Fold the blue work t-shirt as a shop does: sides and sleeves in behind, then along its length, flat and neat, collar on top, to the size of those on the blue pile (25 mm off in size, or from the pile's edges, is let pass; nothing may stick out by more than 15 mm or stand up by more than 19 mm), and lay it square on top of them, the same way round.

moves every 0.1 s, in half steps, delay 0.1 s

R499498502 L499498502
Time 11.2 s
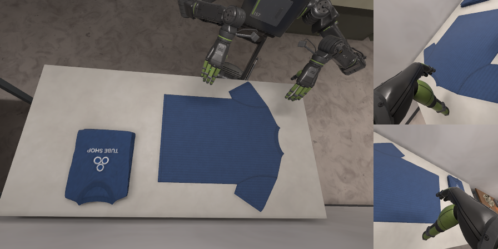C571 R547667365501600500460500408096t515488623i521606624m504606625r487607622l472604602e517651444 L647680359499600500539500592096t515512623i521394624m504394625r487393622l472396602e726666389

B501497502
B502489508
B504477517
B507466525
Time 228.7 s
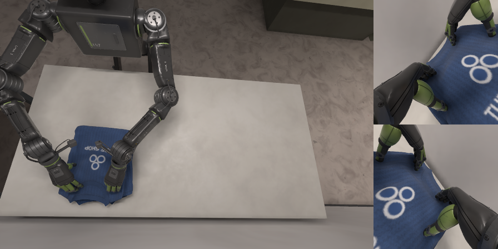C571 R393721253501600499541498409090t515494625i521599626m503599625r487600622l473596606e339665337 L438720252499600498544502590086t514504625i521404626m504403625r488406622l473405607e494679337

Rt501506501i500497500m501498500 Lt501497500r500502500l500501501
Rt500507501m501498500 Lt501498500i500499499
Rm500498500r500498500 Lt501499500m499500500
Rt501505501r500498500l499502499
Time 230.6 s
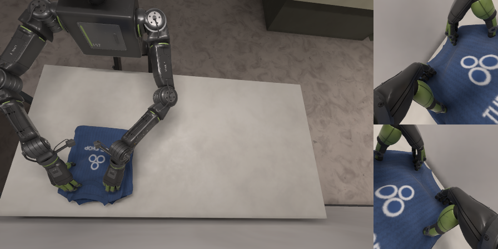C571 R391721253501600499541498409085t518496624i521596626m504596625r488591621l473593608e337665338 L436720252500600498544502590088t512507624i521404625m504404625r488409622l473411609e493679336

R489502502r500499500 L490502503
R491502501 L492502504t503497501
R493502502t497501500i500499500m500499500 Ll499497499
L495502502
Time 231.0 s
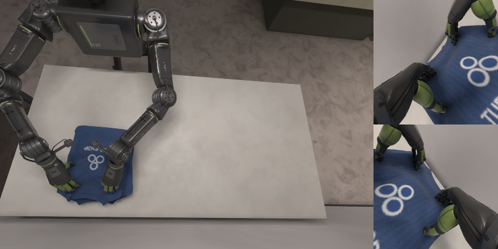C571 R390721253501600499540498409084t518497624i521596626m504595625r488591621l473592608e337665338 L435720252500600498544502590087t512507624i521405625m504404625r488409622l473411609e492679336

Rr500499500
hold
Rm500499500
L497496503t503498500i500498500m500499500r500498500l500496499
L497488503499502502500t503502500i500494500m500494500r500492501l500493497
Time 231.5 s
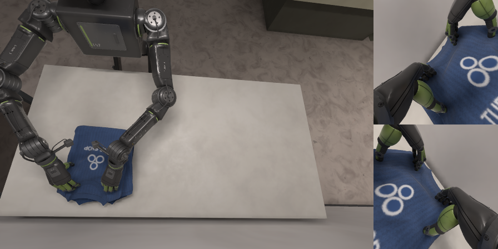C571 R390721253501600499540498409083t518497624i521595626m504595625r488591621l473592608e337665338 L435720252500600498544502590087t512506624i521404625m504404625r488409622l473409608e492678336

Rr500499500 L499480504t503505499i500491499m500491500r500487500l499488495
L501474503500504500500t502506499i500495500m500491500l499490495
Rt497501500 L504472501500504500500i500496499m500495500r500492499l500493496
L506474500500504500500
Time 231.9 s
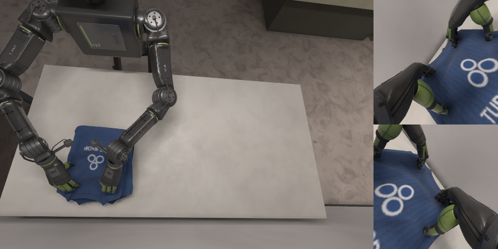C571 R390721253501600499540498409083t518497624i521595626m504595625r488590621l473592608e337665338 L435715252499600498546502589096t515512623i521396625m504394625r488395622l472397603e492677336

Rl500499501 L510480501500506500500
L511486500499508502500
L516492502497514501500
L525496502497520501500
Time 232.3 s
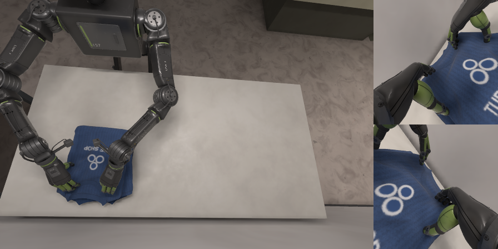C571 R390721253501600499540498409083t518497624i521595626m504595625r488590621l473591609e337665338 L438712252499600498552503585096t515512623i521394624m504394625r488393621l472396602e495676336

L537500504497524503500
L549502505497526503500e533500508
L559504506497526503500
L568504507497524503500
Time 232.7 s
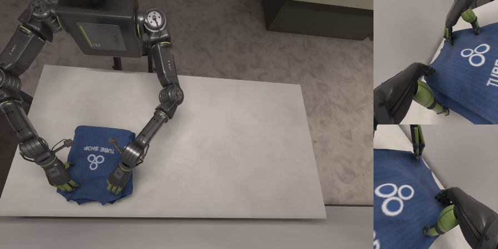C571 R390721253501600499540498409083t518497624i521595626m504595625r488590621l473591609e337665338 L448713252496600496567506574096t515512623i521394624m504394625r488393621l472395602e502676338

L571506510499524502500
L573508509499524502500
L573510509497522501500
L571512510497518501500
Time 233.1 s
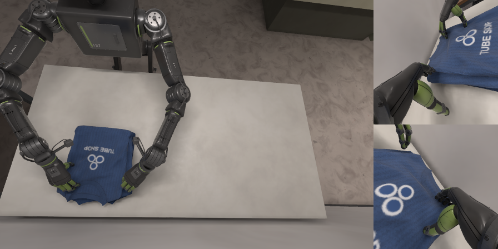C571 R390721253501600499540498409083t518497624i521595626m504595625r488590621l473591609e337665338 L464715254494600496579508560096t515512623i521394624m504394625r488393621l472395602e509677340

L565512508497516501500
L557512507499516502500
L536508506
L511500504500504500500
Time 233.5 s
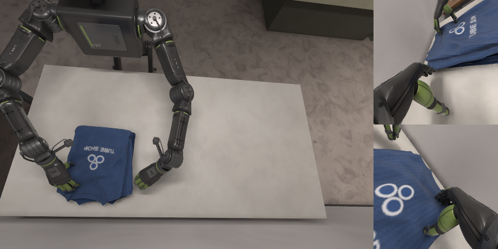C571 R390721253501600499540498409083t518497624i521595626m504595625r488590621l473591609e337665338 L476718255492600495585509552096t515512623i521394624m504394625r488393621l472395602e512677341

hold
L497496501
hold
hold
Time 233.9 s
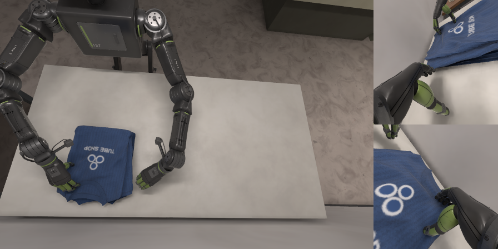C571 R390721253501600499540498409083t518497624i521595626m504595625r488590621l473591609e337665338 L476718255492600496585509551096t515512623i521394624m504394625r488393621l472395602e511677341

Lt509496502i501496499m500499500
Lt540470500i502488495m500489498r499495499l499499500
Lt558439485i504474484m500476495r498483493l496495497
Lt546416465i505468476m501463484r497474487l493492494
Lt504414453i504477481m501467480r496472481l491487488
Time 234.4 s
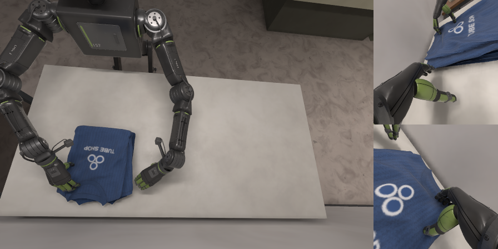C571 R390721253501600499540498409083t518497624i521595626m504595625r488590621l473591609e337665338 L476718255492600496585509551080t568471617i524376615m504375622r486381617l470393600e511677341

Lm500485489r497483487l492486486
Lt480473485m500491491r498491491
Lt488491496i500496496r499495494l497494493
Lt501501500
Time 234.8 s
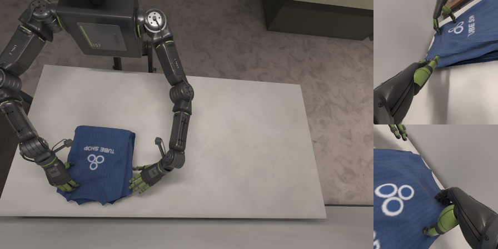C571 R390721253501600499540498409083t518497624i521595626m504595625r488590621l473591609e337665338 L476718255492600496585509551030t561399576i526361602m504349604r483358601l462381590e511677341

Lt516507497
Lt520510496
Lt519510495
Lt517512495
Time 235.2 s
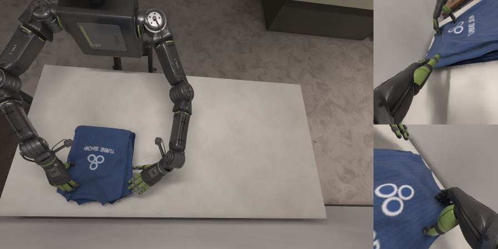C571 R390721253501600499540498409083t518497624i521595626m504595625r488590621l473591609e337665338 L476718255492600496585509551039t575406573i526358599m504346602r482356597l461379588e511677341

Lt515512496
Lt514513496
Lt512512496
Lt513515496
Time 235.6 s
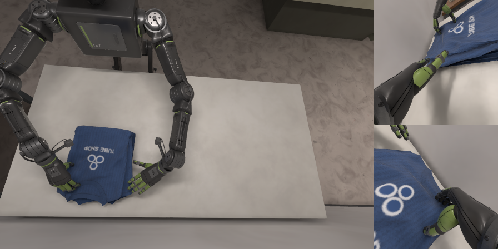C571 R390721253501600499540498409083t518497624i521595626m504595625r488590621l473591609e337665338 L476718255492600496585509551053t594420568i526358599m504346602r482356597l461379588e511677341

Lt513518495
Lt513518492
Lt512519491
Lt510520490
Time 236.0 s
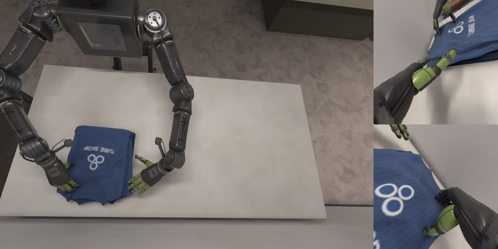C571 R390721253501600499540498409083t518497624i521595626m504595625r488590621l473591609e337665338 L476718255492600496585509551074t610441560i526358599m504346602r482356597l461379588e511677341

Lt508520490
Lt506521490
Lt505522490
L497496503t504521488
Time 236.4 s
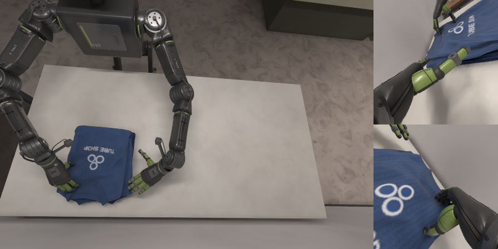C571 R390721253501600499540498409083t518497624i521595626m504595625r488590621l473591609e337665338 L476718255492600496585509551096t621466548i526358599m504346602r482356597l461379588e511677341

Lt502521487
Lt500521489
Lt499515494
hold
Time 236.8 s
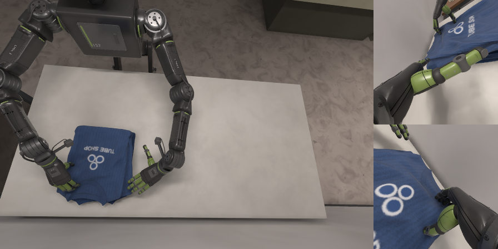C571 R390721253501600499540498409083t518497624i521595626m504595625r488590621l473591609e337665338 L476718255492600496585509551096t623492534i526358599m504346602r482356597l461379588e511677341

L497500501
L496504501
L494510500497502501500
L494514498497502503500
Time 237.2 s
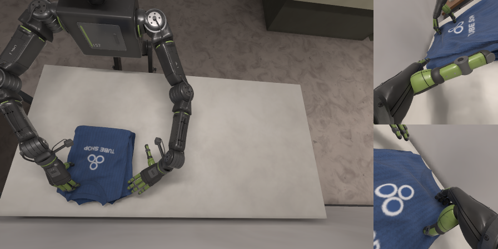C571 R390721253501600499540498409083t518497624i521595626m504595625r488590621l473591609e337665338 L475719255492600495585509551096t623495534i526358599m504346602r482356597l461379587e510677341

L492516497496502505500
L492518499496502505500
L492520499499502504500
L492518499499502504500
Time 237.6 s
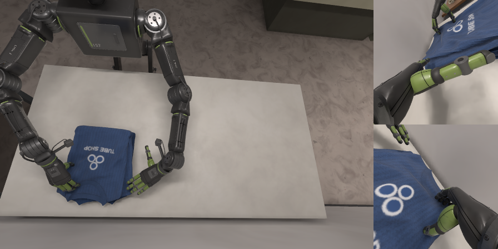C571 R390721253501600499540498409083t518497624i521595626m504595625r488590621l473591609e337665338 L474723254488599493586513549096t623495534i526358599m504346602r482356597l461379587e508679341

L493516502497502503500
L494518504
L495516502
L495514502
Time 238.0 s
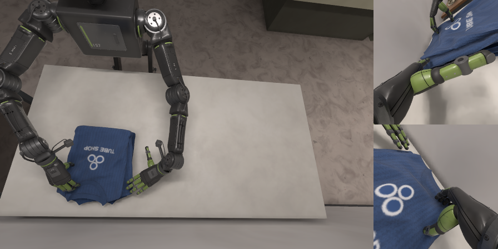C571 R390721253501600499540498409083t517497624i521595626m504595625r488590621l473591609e337665338 L473728253486599492586516548096t623495534i526358599m504346602r482356597l461379587e506681341

L495512502
L497510503
L497506503
hold
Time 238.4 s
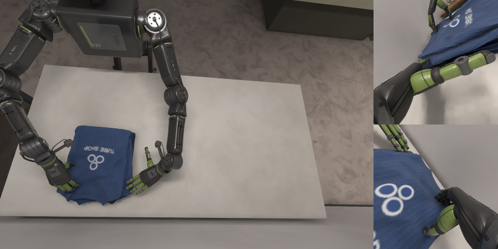C571 R390721253501600499540498409083t518497624i521595626m504595625r488590621l473591609e337665338 L472730253486599492586516548096t623495534i526358599m504346602r482356597l461379587e505681340

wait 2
L499498504500500500500
L499500504
hold
L497502503500500500500
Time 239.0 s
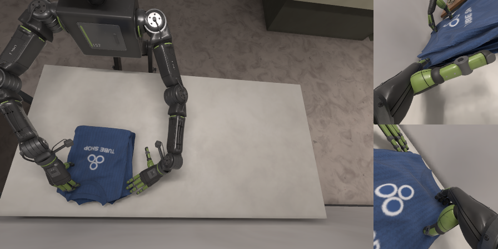C571 R390721253501600499540498409083t518497624i521595626m504595625r488590621l473591609e337665338 L472731253486599492586516548096t623496534i526358599m504346601r482356597l461379587e505681341

L497504503
L497504503500500500500
L497504503500500500500
L495504502500500500500
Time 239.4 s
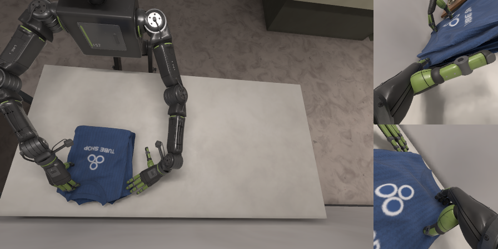C571 R390721253501600499540498409083t517497624i521595626m504595625r488590621l473591609e337665338 L472732253485598491586518548096t623496534i526358599m504346601r482356597l461379587e505682341

L492504504500500500500
L488504504
L486502504500502500500
L482502504
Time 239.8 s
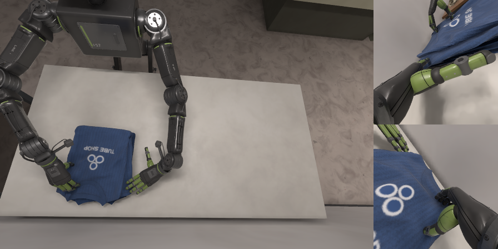C571 R390721253501600499540498409083t517496624i521595626m504594625r488590621l473591609e337665338 L471732253483598490585520548096t623496534i525357598m503345601r482356597l461379587e504683341

L482504504
L483504505501500498500
L486504504
L486504504
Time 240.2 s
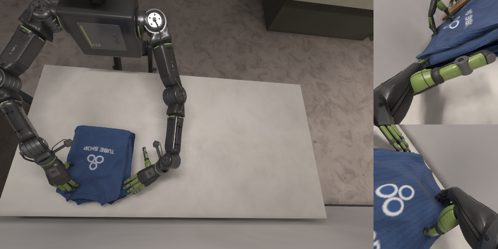C571 R390721253501600499540498409083t517497624i521595626m504594625r488590621l473591609e337665338 L467732253481598490585521548096t623496534i525357598m504345600r482356597l461379587e504684341

L486504504501502498500
L488504504
L488504504
hold
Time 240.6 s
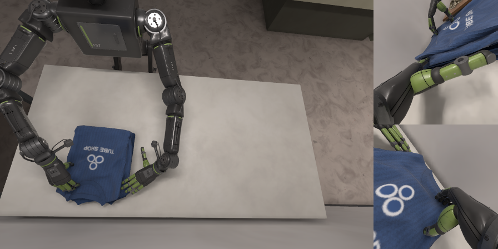C571 R390721253501600499540498409083t517496624i521595626m504594625r488590621l473591609e337665338 L465733253480597489585522548096t623496533i525357598m504345600r482356597l461379587e503685341

L494502504
hold
hold
L496500505
L497496503
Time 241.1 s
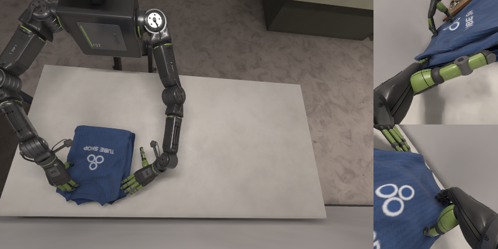C571 R390721253501600499540498409083t517496624i521595626m504594625r488590621l473591609e337665338 L464732253480597489585522548096t623496533i525357598m504345600r482355597l461379587e503685341

L499494504
L499490504
L501488504
L501486503
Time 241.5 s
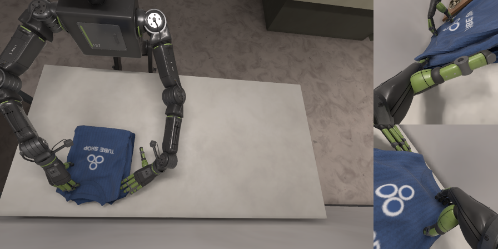C571 R390721253501600499540498409083t517496624i521595626m504594625r488590621l473591609e337665338 L464731253482598490585521548096t623496533i526358599m504346601r482355597l461379587e503684341

L504488501
L508488501
L516490502501500498500
L523490502
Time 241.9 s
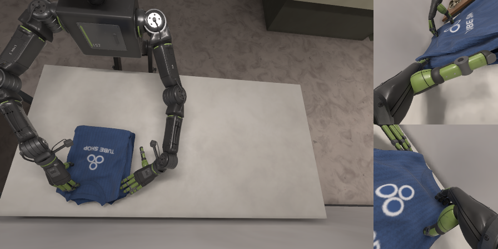C571 R390721253501600499540498409083t517496624i521595626m504594625r488590621l473591609e337665338 L466729253482598490586520548096t623496533i526358599m504346602r482355597l461379587e504683341

L527490503501500498500
L526488505501500496500e511484498
L519486507
L514484509501498496500
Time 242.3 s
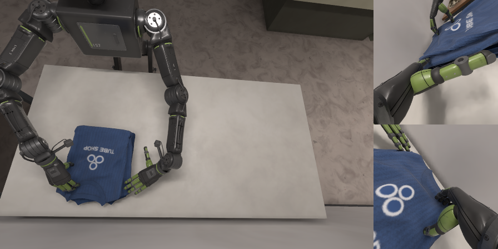C571 R390721253501600499540498409083t517496624i521595626m504594625r488590621l473591609e337665338 L471728253484598491586518548096t623496533i526358599m504346602r482355597l461379587e507681341

L509482512504494495500
L506478513505490493500
L501474515505490493500
L503470516505490493500
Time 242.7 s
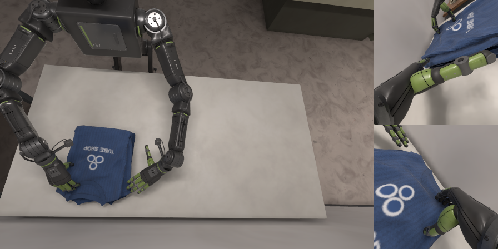C571 R390721253501600499540498409083t517496624i521595626m504594625r488590621l473591609e337665338 L474724255489599493584513553096t623496533i526358599m504346602r482355597l461379587e513681344

L504468514505490493500
L502468513505492493500
L502470513504494495500
L500474513503494497500
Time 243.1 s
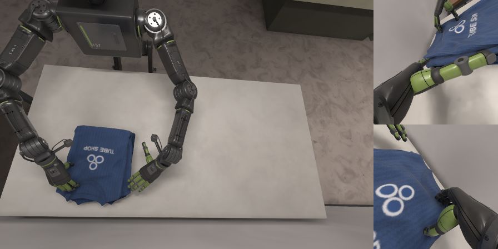C571 R390721253501600499540498409083t517496624i521595626m504594625r488590621l473591609e337665338 L475717259495600496580507559096t623496533i526358599m504346602r482355597l461379587e517679345

L501486509
hold
hold
L497498501
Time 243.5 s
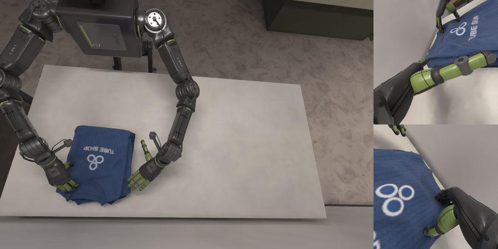C571 R390721253501600499540498409083t517496624i521595626m504594625r488590621l473591609e337665338 L475715260495600497579506561096t623496533i526358599m504346602r482355597l461379587e518679346

hold
hold
Lt499497514
Lt498487518
Lt498491515
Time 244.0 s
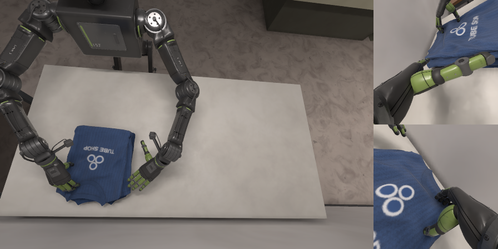C571 R390721253501600499540498409083t517496624i521595626m504594625r488590621l473591609e337665338 L475715260495600497579506560096t622492545i526358599m504346602r482355597l461379587e518679346

Lt494484519
Lt492487519
Lt491490518
Lt491495515
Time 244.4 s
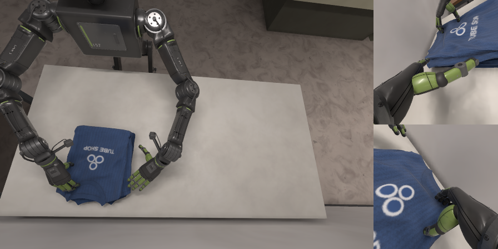C571 R390721253501600499540498409083t517496624i521595626m504594625r488590621l473591609e337665338 L475715260495600497579506560096t614475568i526358599m504346602r482355597l461379587e518679346

Lt491497514
Lt491497512
Lt491498510
Lt493498508
